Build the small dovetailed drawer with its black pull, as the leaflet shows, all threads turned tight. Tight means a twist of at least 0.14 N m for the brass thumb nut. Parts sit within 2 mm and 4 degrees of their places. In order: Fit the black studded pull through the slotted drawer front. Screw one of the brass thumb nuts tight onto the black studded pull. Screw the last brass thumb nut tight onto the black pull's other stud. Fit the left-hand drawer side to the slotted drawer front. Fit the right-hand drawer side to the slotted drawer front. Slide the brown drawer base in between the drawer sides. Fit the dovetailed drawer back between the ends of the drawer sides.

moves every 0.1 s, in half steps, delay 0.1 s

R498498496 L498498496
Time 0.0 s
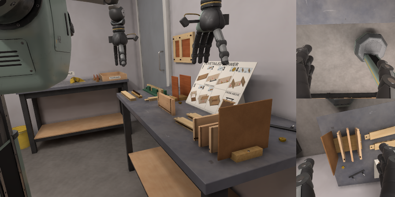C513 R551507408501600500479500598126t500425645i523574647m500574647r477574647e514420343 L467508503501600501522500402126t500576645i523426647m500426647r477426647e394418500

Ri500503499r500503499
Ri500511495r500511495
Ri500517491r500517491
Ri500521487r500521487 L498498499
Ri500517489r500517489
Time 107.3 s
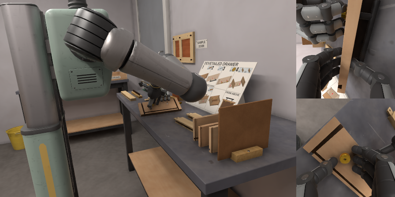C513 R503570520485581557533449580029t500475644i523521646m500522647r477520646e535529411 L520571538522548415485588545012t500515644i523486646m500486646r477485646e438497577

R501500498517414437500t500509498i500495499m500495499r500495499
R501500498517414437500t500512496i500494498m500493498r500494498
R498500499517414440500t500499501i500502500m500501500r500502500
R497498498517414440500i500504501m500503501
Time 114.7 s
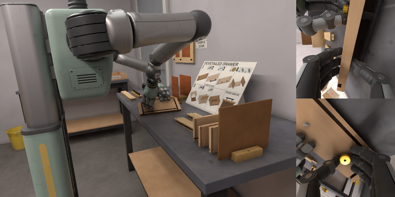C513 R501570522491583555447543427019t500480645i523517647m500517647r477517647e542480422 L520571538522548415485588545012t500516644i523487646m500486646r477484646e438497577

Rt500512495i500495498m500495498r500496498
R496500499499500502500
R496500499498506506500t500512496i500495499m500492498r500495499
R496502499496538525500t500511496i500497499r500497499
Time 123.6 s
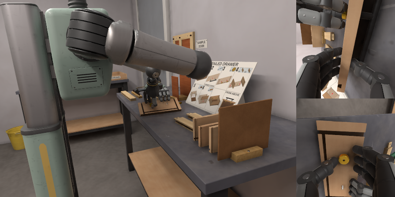C513 R501569521492584554470446579030t500477645i523522646m500524646r477522646e541512416 L520571538522548415485588545012t500515644i523487646m500485646r477484645e437497577

hold
hold
R498502499500498503500
R500504497501496506500t500502500i500498500m500498500r500498500
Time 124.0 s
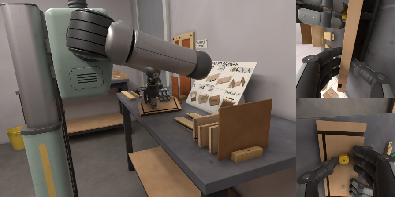C513 R501569521492584554470446579028t500476645i523523646m500522646r477523646e541512416 L520571538522548415485588545012t500516644i523487646m500485646r477484645e437497577

Rt500504500i500496500m500496500r500496500
R500500497m500496500
R498500499t500504500i500496500m500496500r500496500
Rt500504500i500496500m500496500r500496500
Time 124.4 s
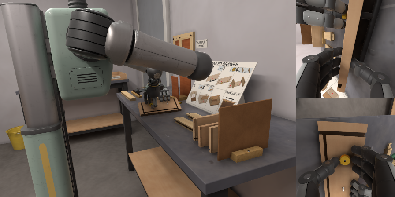C513 R501570521489583554470445578022t500479645i523519646m500519646r477519646e541513415 L520571538522548415485588545012t500516644i523487646m500486646r477484645e437497577

Rt500504500i500496500m500496500r500496500
Rt500501500i500501500m500499500r500501500
Rt500510496i500496499m500494498r500496499
Rt500519491i500492497m500489496r500491497
Rt500525488i500488496m500486495r500488496
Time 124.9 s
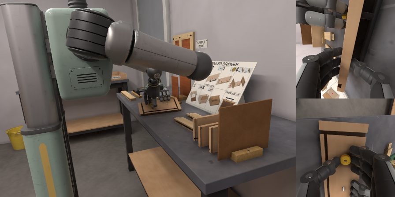C513 R501570521489583554470445578017t500482644i523515646m500517647r477516646e541513415 L520571538522548415485588545012t500516644i523487646m500486646r477484645e437497577

Rt500522489m500485494r500491496
Rt500520491i500493498m500481493r500494498
Rt500515493m500477491
Rt500510496i500499500m500482494
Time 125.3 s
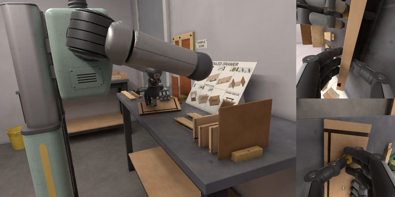C513 R501570521489583554470445578009t500494640i523504642m500521647r477505642e541513415 L520571538522548415485588545012t500516644i523487645m500486646r477484646e438497577

Rt500508497i500501501m500483495r500500501
Rt500505498m500489497r500501501
Rt500501499i500500499m500497499r500501500
Rt500499499i500500499m500500499
Rt500499500
Rt500498500i500502500m500500499r500501500
Rm500501500r500502500
Rt500495501i500504501m500503500r500504500
Rt500486503i500513502m500506499r500512502
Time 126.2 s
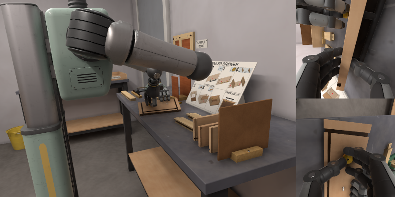C513 R501570521489583554470445578012t500493639i523505642m500523647r477505642e541513415 L520571538522548415485588545012t500516644i523487645m500486646r477484646e438497577

Rt500481505i500515503m500504499r500514503
Rt500478506i500513503m500501499r500513503
Rt500481505i500508503m500498500
Rt500494502i500505502m500497500r500505502
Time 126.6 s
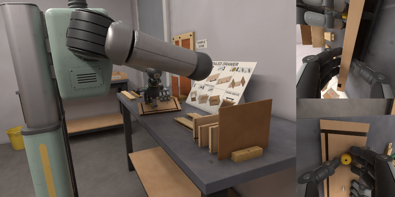C513 R501570521489583554470445578031t500478643i523518645m500527647r477518645e541513415 L520571538522548415485588545012t500515644i523487646m500485646r477484646e438497577

Rm500499500
R499496494t500502499i500501500m500499500
R499494494502490491500t500508498i500497499m500497499r500497499
R498494496507454469500t500513496i500494498m500494498r500494498
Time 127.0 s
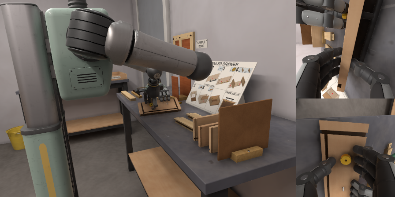C513 R501570521489583554470445578036t500471645i523523647m500525647r477523647e541513415 L520571538522548415485588545012t500515644i523487646m500485646r477484645e437497577

R497496498511422450500t500500501i500501500m500500501r500501500e512456504
R500498497512412443500t500498501i500503501m500501501
R500498497513410442500
R497498498515408440500
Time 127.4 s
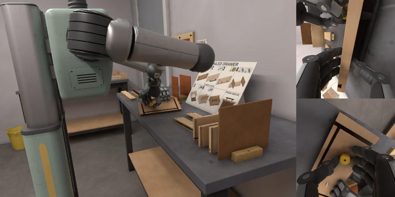C513 R501570521489583554423459549029t500476644i523521646m500523647r477522646e543505416 L520571538522548415485588545012t500515644i523487646m500485646r477484645e437497577

R498498496513408442500e504448508
R498498496512408440500
R500498497513410439500
R497500498515408440500
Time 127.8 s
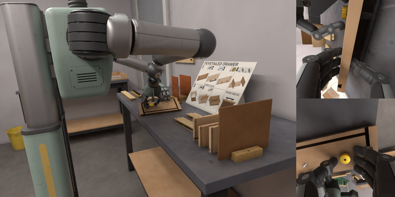C513 R501569521489583554402498483030t500475645i523523647m500523647r477523647e544494417 L520571538522548415485588545012t500516644i523487646m500485646r477484645e438496577

R498498499513406442500e494442513
R500498497512408440500
R500498497513408439500
R498498496513408442500
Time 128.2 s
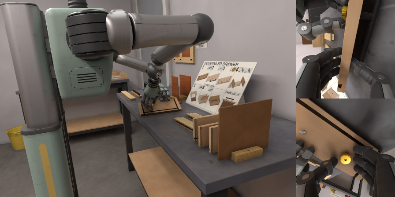C513 R501570521489583554444540428030t500475645i523523647m500523647r477523647e543482420 L520571538522548415485588545012t500515644i523486646m500485646r477484645e437497577

R500498497513410442500
R500498497515408440500
R498498496511418448500e477456523
R498498496507454469500
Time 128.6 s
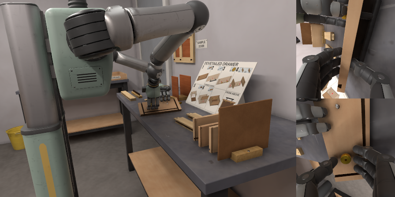C513 R502570521489583554522556420030t500475645i523523647m500523647r477523647e540471424 L520571538522548415485588545012t500515644i523486646m500485646r477484645e437497577

hold
hold
R498498499500500500500
R498498499
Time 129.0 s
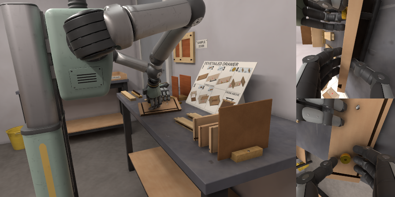C513 R501570520489583554545553428030t500475645i523523647m500523647r477523647e538467425 L520571538522548415485588545012t500515644i523486646m500485646r477484645e437497577

R498498499
R499500502496502499500
R499502502492502497500t500502500i500498500m500497500r500498500
Rt500504500i500495500m500495500r500495500
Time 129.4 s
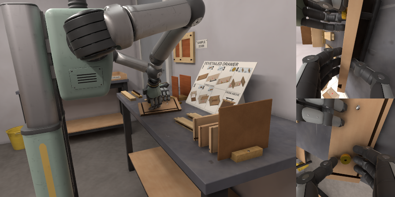C513 R502570521489584553545552427030t500475645i523523647m500523647r477523647e537467426 L520571538522548415485588545012t500516644i523486646m500485646r477484645e437497577

Rm500495500
R500504497t500504500i500495500m500495500r500495500
Rt500504500i500495500m500498500r500495500 Lt500478489i500507498m500512495r500515494
Rt500505500m500500499
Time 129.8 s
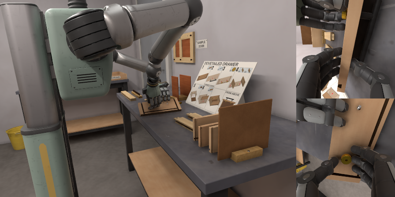C513 R501570521490585552545550426024t500477645i523518647m500519647r477519647e536467427 L520571538522548415485588545012t500516644i523487646m500486646r477484645e437497577

Ri500497500r500497500
Rt500505500
Rt500505500
Rt500501500
Rt500507497i500497499m500496499r500497499
Rt500515494i500492497m500492498r500493497
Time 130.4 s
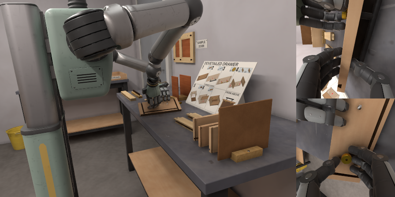C513 R501569521490585552545550426023t500479645i523514647m500520646r477515647e536467427 L520571538522548415485588545012t500516644i523487646m500486646r477484645e438497577

Rt500523489i500489495m500488496r500489495
Rt500517493i500492497m500491497r500492497
Rt500516493i500495498m500488496r500495498
Rt500513494i500499500r500499500
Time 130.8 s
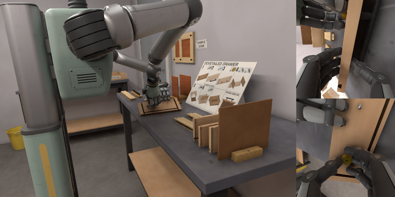C513 R501570521490585552545550426015t500486643i523505643m500519646r477506643e536467427 L520571538522547415485588545012t500515644i523487646m500485646r477484645e437497577

Ri500499500m500486496r500499500
Rt500512495m500487496
Rt500511496i500500501r500500501
R502502497499510504500t500510496
R502502497494536523500i500501501m500488497r500501501
R502502497492562539500t500506498i500503501m500490497r500502501
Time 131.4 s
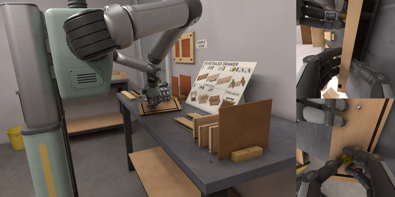C513 R501570521491585552543550425015t500486643i523504643m500519646r477504643e536467427 L520571538522548415485588545012t500515644i523487646m500485646r477484645e437497577

R504502495489572545500t500505498r500503501
R504502495490566541500t500503499i500504501m500492498r500503501
R505504497494540523500t500504499i500501501
R505504497498514509500t500505499i500499500m500492498
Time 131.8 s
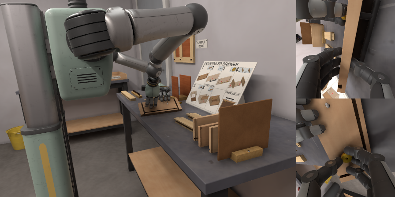C513 R501570521488585551489550414015t500486643i523506644m500518646r477507644e540475424 L521571538522548415485588545012t500515644i523486646m500486646r477484645e437497577

Rt500506498r500499500e499500502
hold
Rt500506498
Rt500504499m500495499 Lt500485494i500505498m500508497r500510497
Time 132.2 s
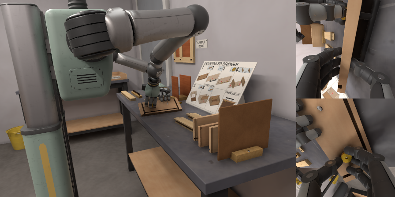C513 R501570521488585551482549415014t500485643i523506644m500518646r477507644e540476424 L521571538523548415485588545012t500515644i523486646m500486646r477484645e437497577

Rt500501500m500499500r500501500 Lt500496499i500501500m500502500r500502500
Rt500499500i500501500m500501500 Lt500501500i500499500m500499500r500499500
Rr500502500
Rt500499500i500502500m500501500r500502500 Lt500500499i500499500m500499500r500499500
Rt500499500i500502500m500501500r500502500 Lt500500499i500499500m500499500r500499500
Rt500496500i500505500m500504500r500504500 Lt500503500i500496500m500496500r500496500
Rt500490501i500512501m500509500r500511501 Lt500506500i500492500m500494500r500494500
Rt500488502i500514502m500510500r500513502 Lt500507500
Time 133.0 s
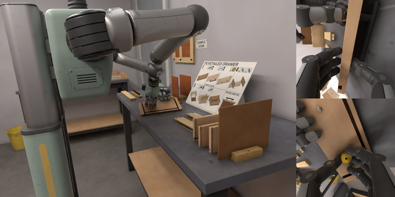C513 R501570521488585551482549415019t500483643i523508644m500520646r477509644e540476424 L520571538522547415484588545018t500519644i523484647m500483646r477482646e437497577

Rt500487502 Lt500505501r500497501
Rt500489501i500507501m500501500r500506501 Lt500502501m500498500
Rt500492501m500497500
Rt500494501m500496500r500502500
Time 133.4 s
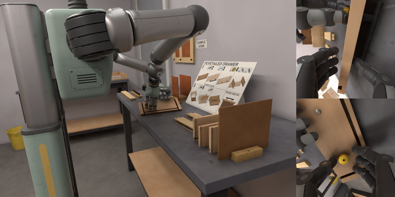C513 R502570521488585551482549415038t500472644i523521646m500529646r477521646e540476424 L520571538522547415484588545029t500525645i523477647m500478646r477477646e437497577

Rm500496500
Rt500498501
Rt500500501
R499494494t500501501 L498496503
R501476486t500502500 L495488516
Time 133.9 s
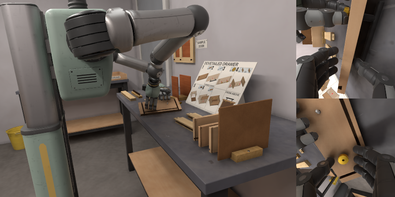C513 R502570521488585551482549415038t500468645i523523646m500524646r477523646e540476424 L520571538522548415484588545030t500525645i523477647m500477646r477477647e437497577

R503454480i500501500r500501500 L491476531
R502430481t500503499i500502500m500502500r500502500 L489458537
R500420487t500504499 L489444533
R501426493 L493440515
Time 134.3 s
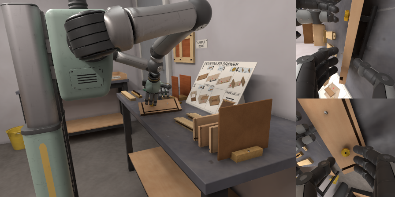C513 R502561518488585551482549415036t500470645i523524646m500524646r477524646e542470420 L519566544522547415484588545030t500525645i523477647m500477646r477477647e437494578

R500442497t500502500 L498448503
R498470499 L500472497
R500492497 L500490497
hold
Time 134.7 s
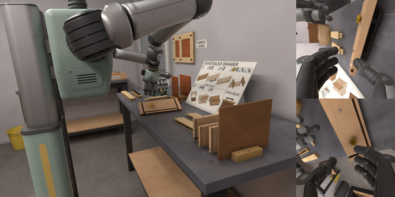C513 R502549517488585551482549415035t500473645i523525646m500525646r477525646e541463417 L518556546522547415484588545030t500525645i523477647m500477646r477477647e435491578

hold
R497498498 B500501500
B500506501
B501514502
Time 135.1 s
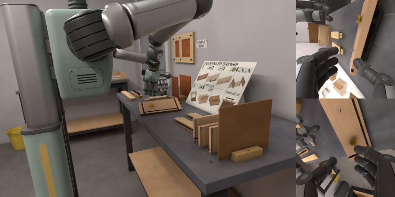C513 R502549518488585551482549415035t500473645i523525646m500525646r477525646e541463417 L518556547522547415484588545030t500525645i523477647m500477646r477477647e435491578

L497500500 B501524502
L497502503500500500500 B501533503
B501542505
B501548506
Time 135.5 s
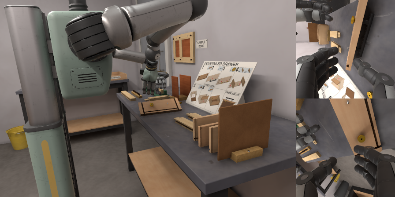C513 R499549527488585551483549415035t500473645i523525646m500525646r477525646e538463427 L515556556523548415484588545030t500525645i523477647m500477646r477477647e431491587

B501552506
B501555506
B501560506
B502561506
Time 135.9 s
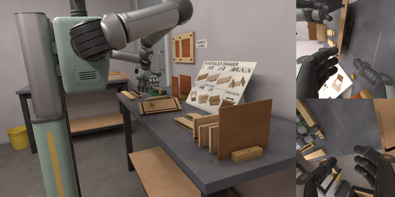C513 R490549550487585551484549414035t500473645i523525646m500525646r477525646e532463450 L505556579524548415483588545030t500525645i523477647m500477646r477477647e422491608

B502561507
B501558507
B501555506
B501551505
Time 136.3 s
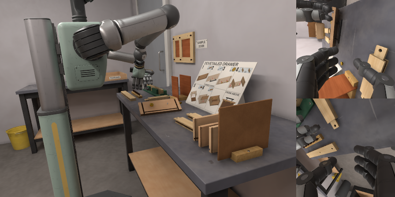C513 R480550576486585550486548414035t500473645i523525646m500525646r477525646e524463477 L495557606526547416482588544030t500525645i523477647m500477646r477477647e410491633

B501545505
B501538505
B501531504
B501522502
